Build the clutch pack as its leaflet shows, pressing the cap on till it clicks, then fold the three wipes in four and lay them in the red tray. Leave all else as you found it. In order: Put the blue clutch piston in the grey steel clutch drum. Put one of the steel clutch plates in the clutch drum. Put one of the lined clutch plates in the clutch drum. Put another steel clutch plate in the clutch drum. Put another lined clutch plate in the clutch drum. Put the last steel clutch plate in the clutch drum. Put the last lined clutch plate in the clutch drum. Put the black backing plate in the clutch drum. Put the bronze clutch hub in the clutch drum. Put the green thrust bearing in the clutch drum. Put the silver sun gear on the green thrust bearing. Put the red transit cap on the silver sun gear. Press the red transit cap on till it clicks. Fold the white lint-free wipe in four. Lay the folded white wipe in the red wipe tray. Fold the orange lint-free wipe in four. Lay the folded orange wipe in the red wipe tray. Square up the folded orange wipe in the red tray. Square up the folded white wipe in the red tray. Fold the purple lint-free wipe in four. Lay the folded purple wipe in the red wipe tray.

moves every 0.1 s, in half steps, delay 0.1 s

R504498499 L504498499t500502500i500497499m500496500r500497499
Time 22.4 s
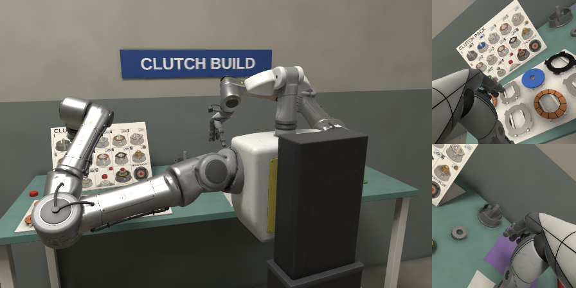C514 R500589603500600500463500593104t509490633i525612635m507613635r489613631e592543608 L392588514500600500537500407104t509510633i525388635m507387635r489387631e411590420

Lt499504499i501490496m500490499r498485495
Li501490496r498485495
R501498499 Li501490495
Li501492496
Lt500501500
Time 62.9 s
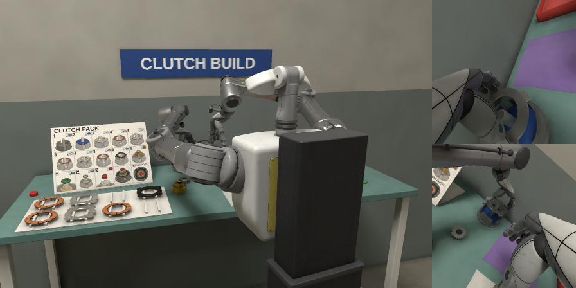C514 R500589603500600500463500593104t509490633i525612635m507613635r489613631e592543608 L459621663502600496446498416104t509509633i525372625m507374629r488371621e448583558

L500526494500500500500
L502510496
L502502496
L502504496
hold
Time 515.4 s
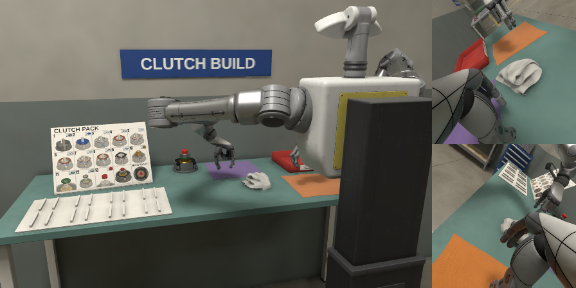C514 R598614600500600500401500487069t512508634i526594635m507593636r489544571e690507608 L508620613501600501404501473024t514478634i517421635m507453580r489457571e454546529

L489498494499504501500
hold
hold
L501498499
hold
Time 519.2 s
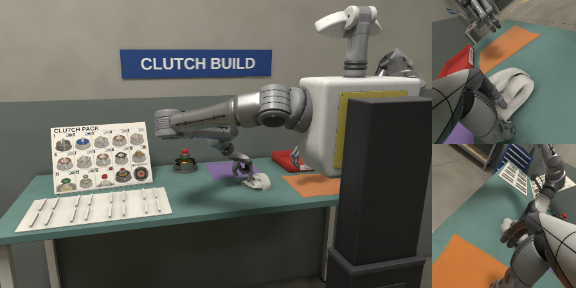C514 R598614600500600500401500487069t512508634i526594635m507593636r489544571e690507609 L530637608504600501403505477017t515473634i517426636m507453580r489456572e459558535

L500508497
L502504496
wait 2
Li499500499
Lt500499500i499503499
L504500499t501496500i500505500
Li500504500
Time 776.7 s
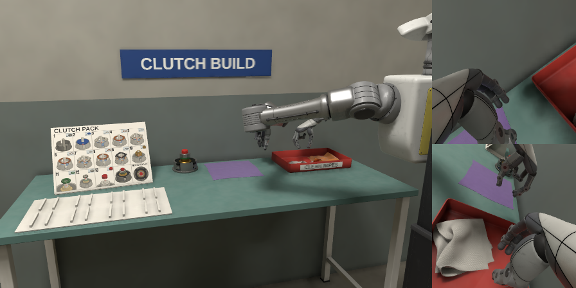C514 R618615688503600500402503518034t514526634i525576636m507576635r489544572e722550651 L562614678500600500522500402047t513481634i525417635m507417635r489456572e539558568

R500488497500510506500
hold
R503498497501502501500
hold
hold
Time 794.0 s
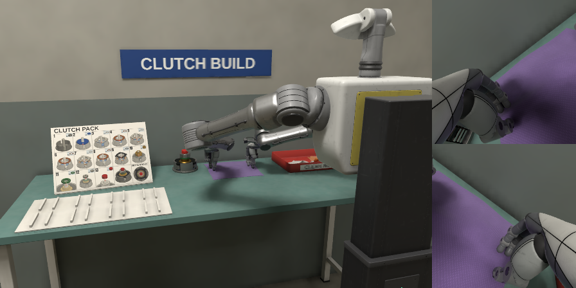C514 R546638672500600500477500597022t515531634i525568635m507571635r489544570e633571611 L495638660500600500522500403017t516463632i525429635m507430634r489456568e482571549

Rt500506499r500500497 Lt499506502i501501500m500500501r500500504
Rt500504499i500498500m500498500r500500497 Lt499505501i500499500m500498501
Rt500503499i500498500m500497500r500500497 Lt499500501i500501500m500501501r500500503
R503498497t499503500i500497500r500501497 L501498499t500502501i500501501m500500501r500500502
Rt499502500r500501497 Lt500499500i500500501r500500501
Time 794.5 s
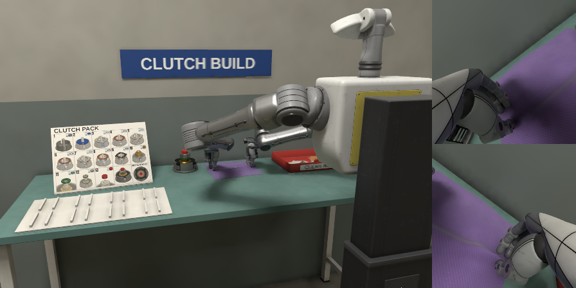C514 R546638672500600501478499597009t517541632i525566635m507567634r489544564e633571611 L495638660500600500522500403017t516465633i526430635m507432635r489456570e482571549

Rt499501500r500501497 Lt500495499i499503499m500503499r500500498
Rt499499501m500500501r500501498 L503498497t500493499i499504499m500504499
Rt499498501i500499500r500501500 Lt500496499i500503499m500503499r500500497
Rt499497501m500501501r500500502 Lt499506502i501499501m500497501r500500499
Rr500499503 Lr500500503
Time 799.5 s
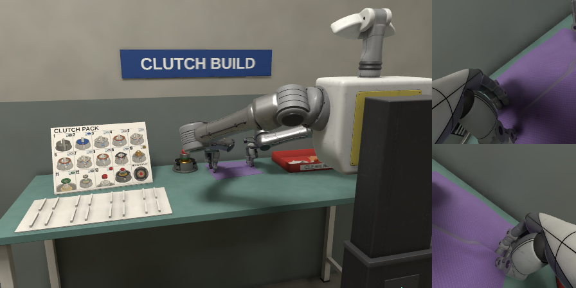C514 R545638672500600501478499597000t518545633i526561635m506561635r489546560e632571610 L496638657500600501522501403041t514480635i526422635m507423635r489456571e480571546

Rt500506498 Lt500497499i500502500
Rt500506498 Lt501492498i500503499m499504499r500500498
Rt500506498 Lt501487498i499505499m499506499r500500497
Rt500506498 Lt501489498r500500497
Rt500506498 Lt500492499m500504499r500500497
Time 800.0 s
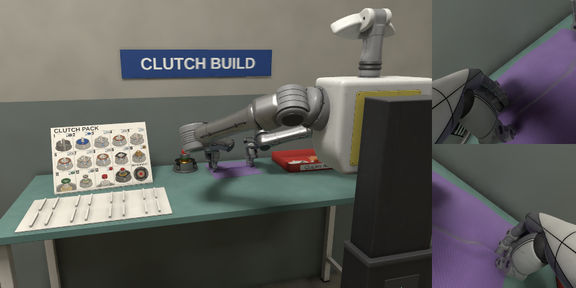C514 R545638672500600501478499597000t518545633i526561635m506561635r489546560e632571610 L496638657500600501522501403028t515472633i525428635m506428634r489456569e480571546

Rt500506498 Lt500494499i500503500m500504499r500500497
Rt500506498 Lt500496500r500500497
Rt500506498 Lt499498500m500502500r500500497
Rt500506498 Lt499500500r500499497
Rt500506498 Lm500500501
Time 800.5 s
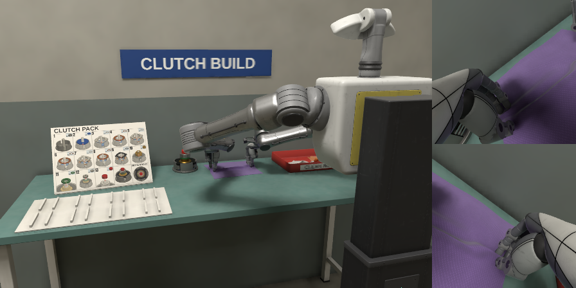C514 R545638672500600501478499597000t518545633i526561635m506561635r489546560e633571610 L496638657500600501522501403021t516468633i525430635m506432634r489456565e480572546

Rt500506498 Lt499501500r500499500
Rt500506498 Lt499502501i500500501r500500502
Rt500506498 Lm500499501r500500503
Rt500506498 Lr500501503
Rt500506498 L503500497i500501500m500501500r500501503
Rt500506498
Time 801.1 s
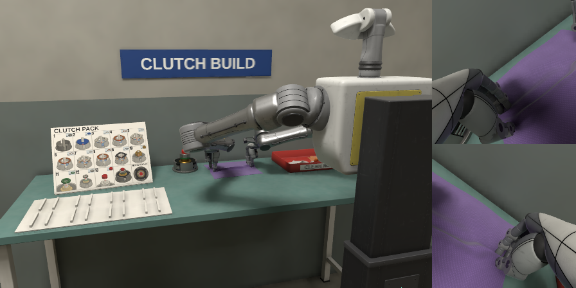C514 R545638672500600501478499597000t518545633i526561635m506561635r489546560e632571610 L496638657500600502522501403022t515470634i525431636m506432635r489456568e480571546

Rt500506498 Lr500500502
Rt500506498
Rt500506498
Rt500506498 Lt500496499i500503499m500502499
Rt500506498 Lt501492498i500505499m500504499r500500498
Rt500506498 Lt501490498i500506499m500505499r500500497
Rt500506498 Lt500492498
Rt500506498 Lt500495499i499504499m500503499r500500497
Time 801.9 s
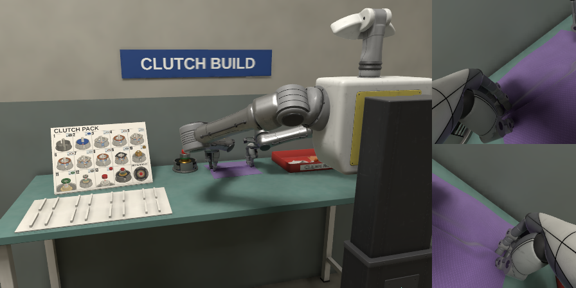C514 R545638672500600501478499597000t518545633i526561635m506561635r489546560e633571610 L496638657500600502522502403011t517462632i525435635m506436634r489456567e480572546

Rt500506498 L503500497t499497499r500499497
Rt500506498 Lt499497500i500503499m500502500
Rt500506498 Lt499498500r500499497
Rt500506498 Lt499498500i500503500
Rt500506498 Lt499497500m500502500r500499498
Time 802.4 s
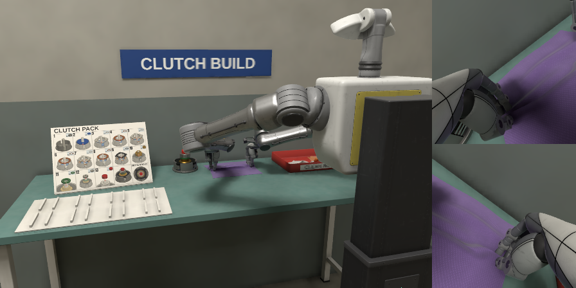C514 R545638672500600501478499597000t518545633i526561635m506561635r489546560e633571610 L496638657500600501522501403005t517459632i525437634m506439634r489455562e480572546

Rt500506498 Lt499497499i499503499
Rt500506498 Lt500496499i500504499m500503499r500499499
Rt500506498 Lt500496499m500503499
Rt500506498 Lt500496499i500503500
Rt500506498 Lt500496499
Rt500506498 Lt500496499i499503499m500503499
Rt500506498 Lt500496499i499503499
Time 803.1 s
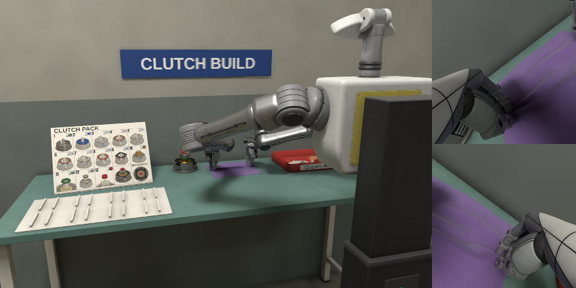C514 R545638672500600501478499597000t518545633i526561635m506561635r489546560e632571610 L496638657500600501522501403002t517458632i525439634m507441634r489454560e480571546

Rt500506498 L501498499t500495499
R503496497t500506498 L501496499t500495499
R503490497t500506498 L501492499t500495499i500504499m500503499
R504486499t500506498 L503486497t500496499
R506482497t500506498 L504482499t500495498m500504499
R504478496t500506498 L503478500t500495498i499504499
R503476494t500506498 L503476500t500495498
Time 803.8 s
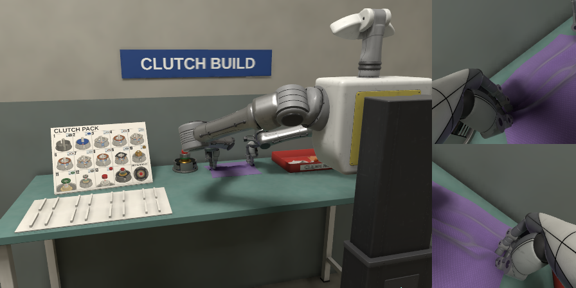C514 R546635672500600500478500597000t518545633i526561635m506562635r489546560e634569612 L496635657500600501523501403001t517458633i526440634m507441635r489454560e480570546

R503474494t500506498 L503474500t500494498
R503474494t500506498 L501472499t500494498
R503474494t500506498 L501472499497500500500t500494498
R504476493t500506498 L503474500t500494498
R503480494t500506498 L504478502t500494498
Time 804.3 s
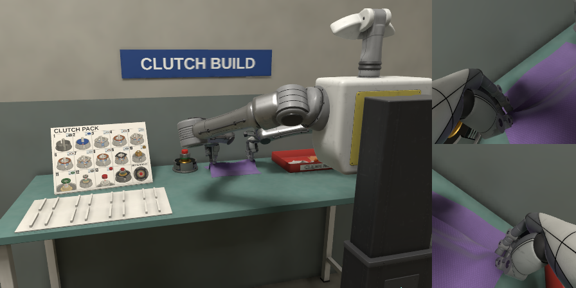C514 R545629671500600501478499597000t518545633i526561635m506561635r489546560e635567613 L496629658500600500523500403001t517458633i525441635m507442635r489454560e479567546

R503484494t500506498 L504484499t500494498
Rt500506498 Lt500494498
Rt500506498 Lt500494498
Rt500506498 Lt500494498
Rt500506498 Lt500494498
R503496497t500506498 Lt500494498
R503494497t500506498 L503492497t500494498
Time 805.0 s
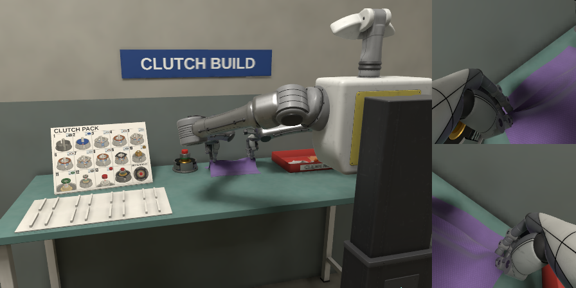C514 R546627670500600500478500597000t518545633i526561635m506561635r489546560e636566614 L496627658500600500522500403001t517458633i525441635m507442635r489454560e478565547

R503488497t500506498 L503488497t500494498
R504482496t500506498 L503482497t500494498e500488508
R506476494t500506498 L504474496t500494498
R507468496500498500500t500506498 L506466494t500494498
R506460494t500506498e504476510 L507462493500498500500t500494498
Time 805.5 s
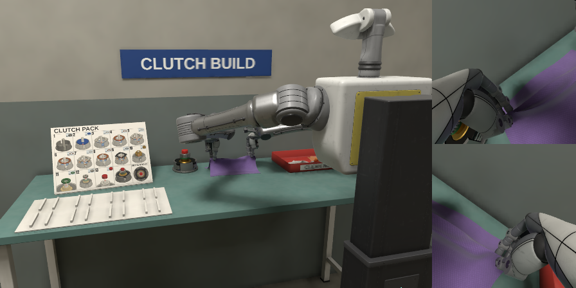C514 R546623670500600500478500597000t518545633i526561635m506561635r489546560e638564615 L496623658500600500522500403001t517458633i525441635m507442635r489454560e477562546

R507456490t500506498 L509458492t500494498
R510456488t500506498 L509454489t500494498
R515456483t500506498 L513454485t500494498
R517460478500498500500t500506498 L517458481t500494498
R522464476t500506498 L520462475t500494498
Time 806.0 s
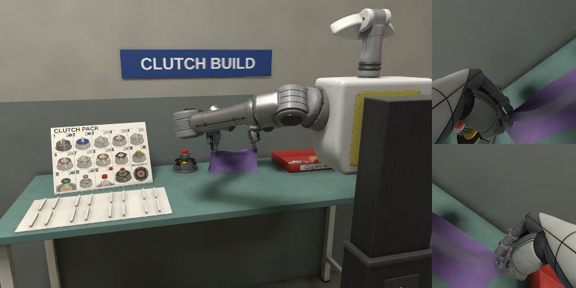C514 R547613668500600501477499597000t518545633i526561635m506561635r489546560e641559618 L498613655500600501523501403001t517458633i525441635m507442635r489454560e475558545

R523466472t500506498 L523466472t500494498
R525470471t500506498 L525470471t500494498
R525476468t500506498e524492508 L525474468t500494498
R528480465t500506498e524492508 L528480465t500494498
R528484462t500506498e522496506 L528484462t500494498
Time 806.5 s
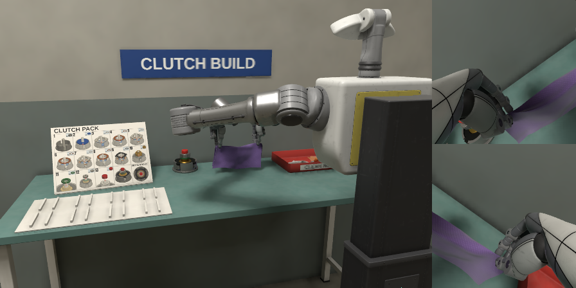C514 R553605661499600501476499597000t518545633i526561635m506561635r489546560e649557621 L503605648500600501523501403001t517458633i525441635m507442635r489454560e472554541

R526490461t500506498 L528490462t500494498
R526496461t500506498 L526494461t500494498
R526498461t500506498 L526496461t500494498e493492487
R528500460t500506498 L528498460t500494498
R528500460t500506498 L528498460t500494498
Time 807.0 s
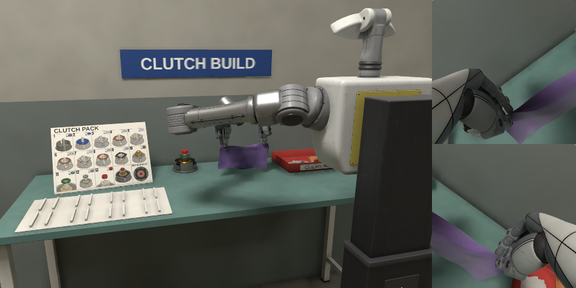C514 R559603651499600501476499597000t518545633i526561635m506561635r489546560e656558622 L510603638500600501523501403001t517458633i525441635m507442635r489454560e470553536

R528498460t500506498 L528498460t500494498
R525498460t500506498e514506500 L526498461t500494498
R524500461t500506498e514504500 L524500461t500494498
R521502461t500506498e511504500 L521500461t500494498
R515502464t500506498 L515502464t500494498
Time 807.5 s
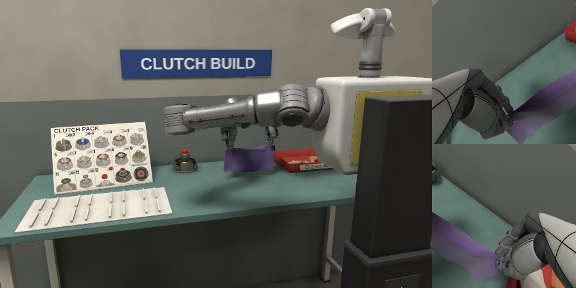C514 R566603640499600501476499597000t518545633i526561635m506561635r489546560e662561623 L516603628500600501523501403001t517458633i525441635m507442635r489454560e468552531

R512502469t500506498 L512502469t500494498
R508502476t500506498 L508502476t500494498
R506502483t500506498 L506500483t500494498
R504500490t500506498 L504500490t500494498
Rt500506498 Lt500494498
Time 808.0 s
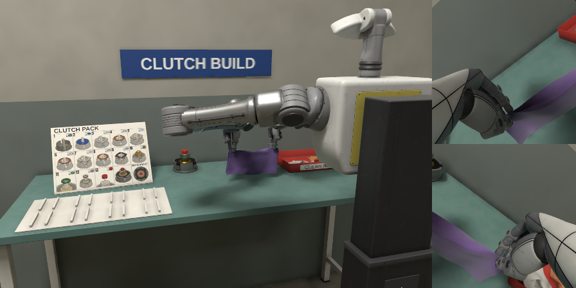C514 R568604633500600501476499597000t518545633i526561635m506561635r489546560e663562622 L519604621500600501523501403001t517458633i525441635m507442635r489454560e467552527

Rt500506498 Lt500494498
Rt500506498 Lt500494498
Rt500506498 Lt500494498
Rt500506498 L503498497500498500500t500494498
Rt500506498 Lt500494498
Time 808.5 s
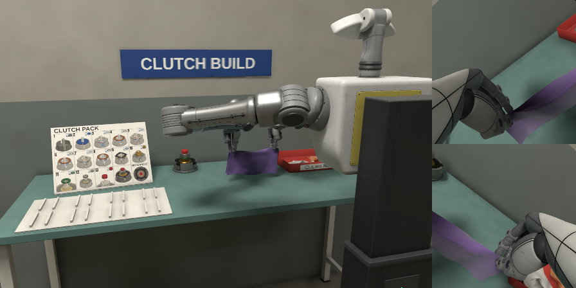C514 R568604633500600501476499597000t518545633i526561635m506561635r489546560e663562622 L519604621500600500524500403001t517458633i525441635m507442635r489454560e467552527

R503502497t500506498 L503500497t500494498
R504504496t500506498 L503504497t500494498
R503508494t500506498 L503508494t500494498
R504514493t500506498 L504512493t500494498
R504520490t500506498 L504518490t500494498
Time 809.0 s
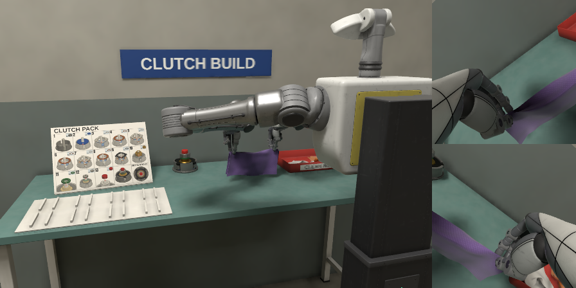C514 R568606632500600501476499597000t518545633i526561635m506561635r489546560e663564622 L519606620500600500524500403001t517458633i525441635m507442635r489454560e467554527

R505522487t500506498 L506522489t500494498
R505524485t500506498 L506524486t500494498
R507524482t500506498 L507524482t500494498
R508522476t500506498 L508522476t500494498
R509518472t500506498 L509518472t500494498
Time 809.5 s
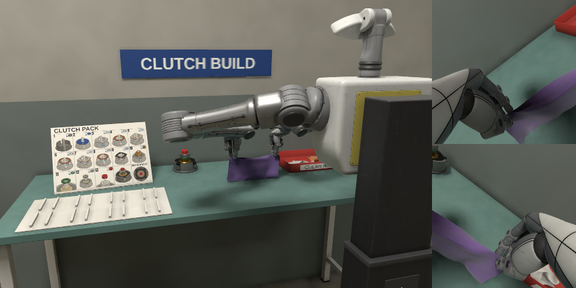C514 R569613628500600501476499597000t518545633i526561635m506561635r489546560e664569620 L520613616500600500524500403001t517458633i525441635m507442635r489454560e467558524

R511516471t500506498e502510496 L508516470t500494498
R511516471t500506498 L509516469t500494498
R509518472t500506498 L509516472t500494498
R509518475t500506498 L509518475t500494498
R509520475t500506498 L509520475t500494498
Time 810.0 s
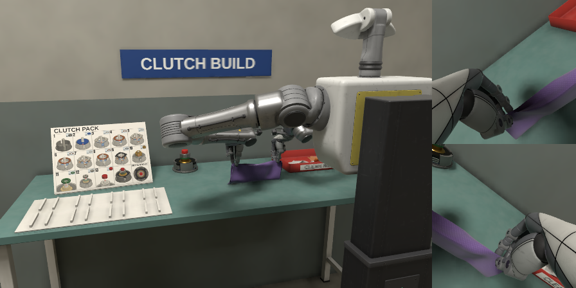C514 R571618621500600501476499597000t518545633i526561635m506561635r489546560e664573619 L522618609500600500524500403001t517458633i525441635m507442635r489454560e466560519

R508520473t500506498 L511520473t500494498
R508520473t500506498 L508520473t500494498e499506487
R509520475t500506498 L508520473t500494498
R509522475t500506498 L509520475t500494498
R508520473t500506498e499512493 L509520475t500494498
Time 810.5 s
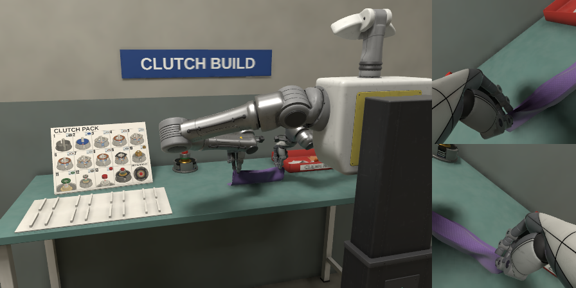C514 R573623615500600501476499597000t518545633i526561635m506561635r489546560e664577617 L523623603500600500524500403001t517458633i525441635m507442635r489454560e466562515

R508520473t500506498e499512493 L509520475t500494498
R509520475t500506498e499514493 L509520475t500494498
R509522475t500506498e500516492 L509522475t500494498
R509520475t500506498 L508522473t500494498
R509520475t500506498 L508520473t500494498
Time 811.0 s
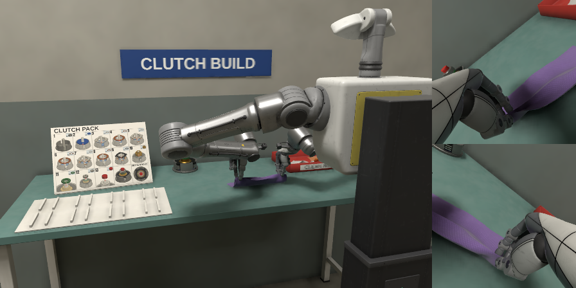C514 R574629608500600501476499597000t518545633i526561635m506561635r489546560e664581615 L525629596500600500524500403001t517458633i525441635m507442635r489454560e467566511

R509520475t500506498 L509520475t500494498
R508518476t500506498 L508518476t500494498
R506516478t500506498 L508516479t500494498
R505514482t500506498 L506512483t500494498
R506510486t500506498 L506510486t500494498
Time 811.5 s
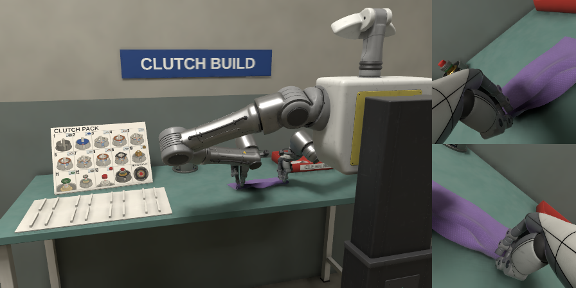C514 R576635602500600501476499597000t518545633i526561635m506561635r489546560e664586611 L526634590500600500524500403001t517458633i525441635m507442635r489454560e468570506

R506506492t500506498 L504506490t500494498
R503502494t500506498 L504502493t500494498
R503500497t500506498 Lt500494498
Rt500506498 Lt500494498
Rt500506498 L501498499t500494498
R501498499t500506498 Lt500494498
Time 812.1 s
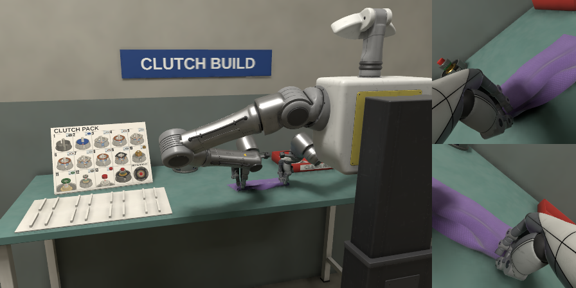C514 R576636601500600501476499597000t518545633i526561635m506561635r489546560e664587611 L527635589500600500524500403001t517458633i525441635m507442635r489454560e468570505

Rt500506498 Lt500494498 B500499500
Rt500506498 Lt500494498 B500492500
Rt500506498 Lt500494498 B499480500
Rt500506498 Lt500494498 B498467500
Rt500506498 Lt500494498 B498456500
Rt500506498 Lt500494498 B498447500
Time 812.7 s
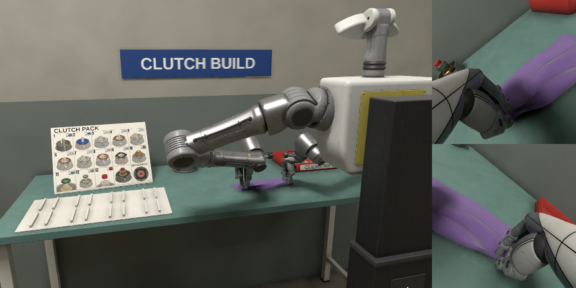C514 R583636602500600501476499597000t518545633i526561635m506561635r489546560e672587612 L533636590501600500524500403001t517458633i525441635m507442635r489454560e476571506

Rt500506498 Lt500494498 B498441500
Rt500506498 Lt500494498 B497436500
Rt500506498 Lt500494498 B497435500
Rt500506498 Lt500494498 B497435500
Rt500506498 Lt500494498 B497439499
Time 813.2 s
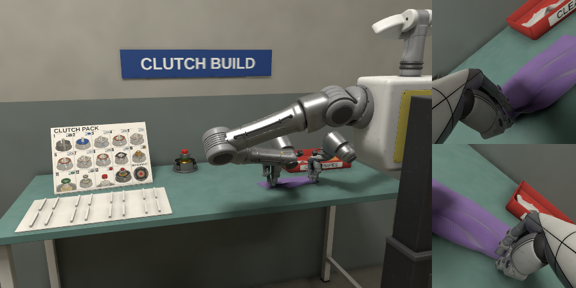C514 R618636609500600501476499597000t518545633i526561635m506561635r489546560e709587620 L569635597500600500524500403001t517458633i525441635m507442635r489454560e513570514

Rt500506498 Lt500494498 B498445499
Rt500506498 Lt500494498 B498453500
Rt500506498 Lt500494498 B498464500
Rt500506498 Lt500494498 B499476500
Rt500506498 Lt500494498 B500489500
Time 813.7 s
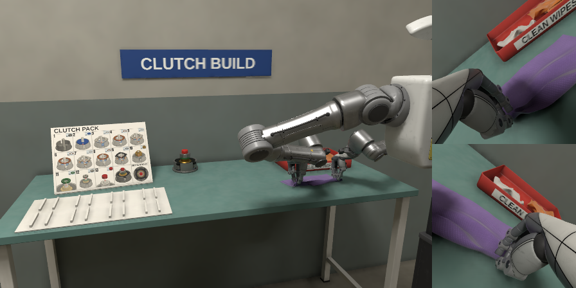C514 R643636614499600500476499597000t518545633i526560635m506561635r489546560e731587624 L594635602500600500524500403001t517458633i525441635m507442635r489454560e535570518

Rt500506498 Lt500494498
Rt500506498 Lt500494498
Rt500506498 Lt500494498
Rt500506498 Lt500494498
Rt500506498 Lt500494498
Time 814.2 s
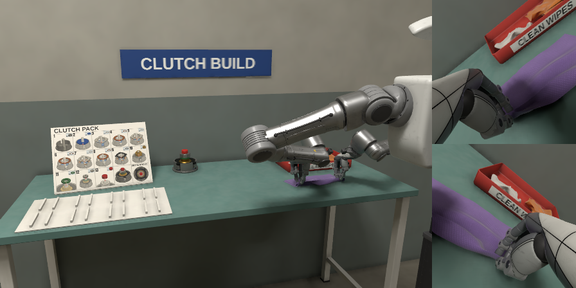C514 R644636614500600501476499597000t518545633i526561635m506561635r489546560e732587624 L594636602500600500524500403001t517458633i525441635m507442635r489454560e536570518

Rt500506498 Lt500494498
Rt500506498 Lt500494498
Rt500506498 Lt500494498
Rt500506498 Lt500494498
Rt500506498 Lt500494498
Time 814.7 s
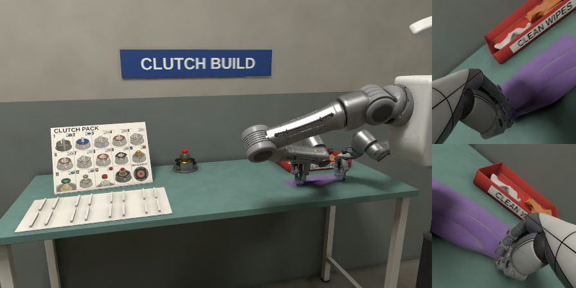C514 R644636614500600501476499597000t518545633i526561635m506561635r489546560e732587624 L595636602500600500524500403001t517458633i525441635m507442635r489454560e536570518

R504498499t500506498 L504498499t500494498
R506498500t500506498 L506498500t500494498
R511498500t500506498 L510498502t500494498
R518498502t500506498 L517498503t500494498
R524500505t500506498 L525498503t500494498
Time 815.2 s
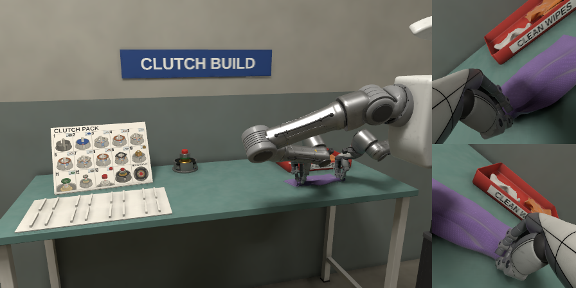C514 R645636615500600501476499597000t518545633i526560635m506561635r489546560e733587624 L595636603500600500524500403001t517458633i525441635m507442635r489454560e536571519

R531500506t500506498 L532498508t500494498
R538498508500502500500t500506498 L538498508500502500500t500494498
R545498507t500506498e541492505 L544498511t500494498
R551500510t500506498e548488507 L551498512t500494498
R555498511500502500500t500506498e554488504 L555498514500502500500t500494498
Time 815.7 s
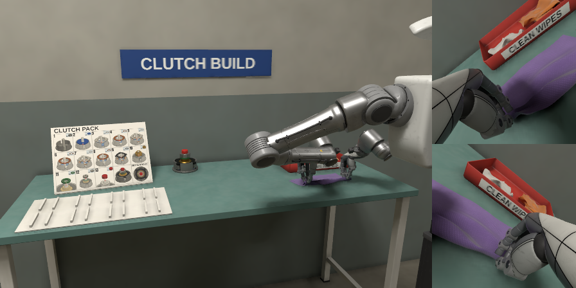C514 R653636617500600501477499597000t518545633i526560635m506561635r489546560e742587625 L604635605500600500523500403001t517458633i525441635m507442635r489454560e540578525

R558498511t500506498e557490501 L559498515t500494498
R559498513t500506498e561488500 L559498515t500494498
R559500513499502499500t500506498e559486499 L559498515500502500500t500494498
R559498513t500506498e561484497 L558498514t500494498
R559498513500502500500t500506498e561484494 L558500514501502501500t500494498
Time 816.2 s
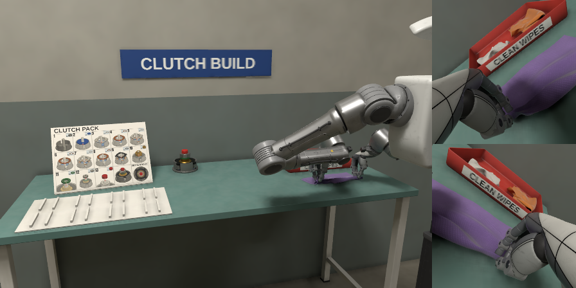C514 R670636621500600500478500598000t518545633i526560635m506561635r489546560e761583625 L620635610501600500522500402001t517458633i525441635m507442635r489454560e550591540

R558500511t500506498e561482491 L558498514t500494498
R558500511500502500500t500506498e560480490 L559498515500502500500t500494498
R559498513t500506498e561478489 L558498514t500494498
R556498513t500506498e560478487 L556498515500502500500t500494498
R556498513500502500500t500506498e558476486 L556498515t500494498
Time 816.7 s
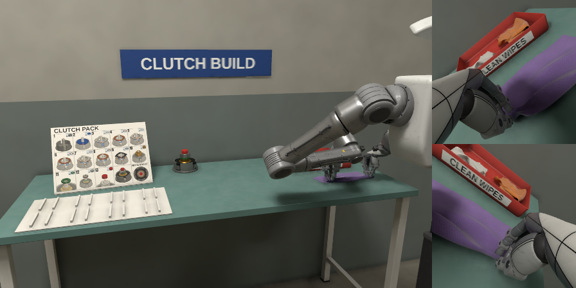C514 R684636624500600500480500598000t518545633i526560635m506561635r489546560e774579623 L634636613500600500521500402001t517458633i525441635m507442635r489454560e560597549

R558500511t500506498e558474483 L558500514500502500500t500494498
R558500511t500506498e558472480 L558498514500502500500t500494498
R558498511500502500500t500506498e557470479 L558498514500502500500t500494498
R556498513t500506498e556468477 L555498514t500494498
R555500511500502500500t500506498e554468476 L553498513500502500500t500494498
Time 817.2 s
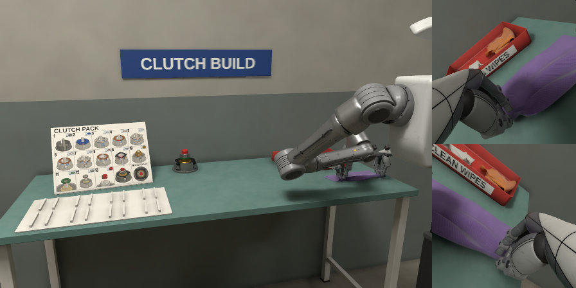C514 R700636628500600500481500598000t518545633i526560635m506561635r489546560e793570616 L650635618500600500519500402001t517458633i525441635m507442635r489454560e575603562

R552498511t500506498 L552498514t500494498
R548498510t500506498 L548498512501502499500t500494498
R542498509500502500500t500506498 L539498509t500494498e535502525
R534498506t500506498 L532498508t500494498
R527498505t500506498 L525500506t500494498
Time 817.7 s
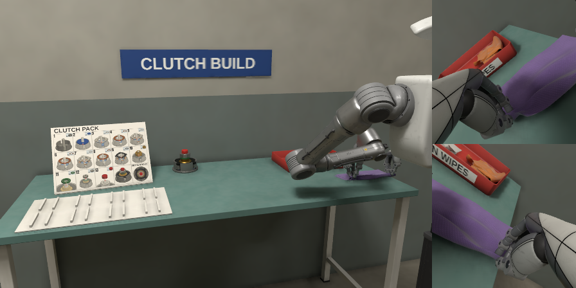C514 R713636631499600500482500598000t518545633i526560635m506561635r489546560e805563610 L663635622500600500518500402001t517458633i525441635m507442635r489454560e586605570

R518498502t500506498 L520500503500502500500t500494498
R513498502t500506498 L513498502t500494498
R506498500t500506498 L506498500t500494498
Rt500506498 Lt500494498
Rt500506498 Lt500494498
